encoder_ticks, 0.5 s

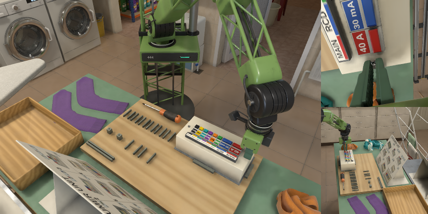R joints -19 49 78 0 53 -39, 957 308 91, 0 0 -100, -85 53 0, 8. Torso joints 581. Base. Camera 1437 63 720, -75 -5 -66, -4 100 -3
1833,2611,2933,2049,2648,1603,8,581,0,0,2048

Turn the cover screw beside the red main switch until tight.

1835,2611,2933,2048,2648,2140,0,581,0,0,2048
